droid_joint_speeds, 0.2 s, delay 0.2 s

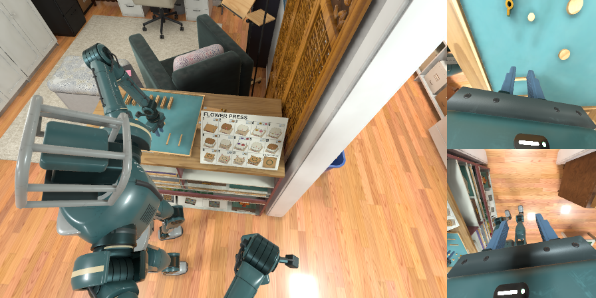R joints 133 51 -112 103 -62 96 49, 421 -245 1243, 0 0 -100, -1 -100 0, 58. L joints 27 123 -96 128 75 -23 -20, 93 491 921, 0 0 -100, 55 83 0, 24. Torso joints 496. Base. Camera 330 -289 1952, 9 51 -85, 99 -15 1

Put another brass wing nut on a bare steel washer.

[0.05, 0.02, 0.02, 0.08, 0.02, 0.01, 0.06, 0.47, -0.01, 0.02, -0.06, -0.01, 0.01, 0.08, -0.05, 0.78, 0.000, -0.093, 0.019, 0.08]
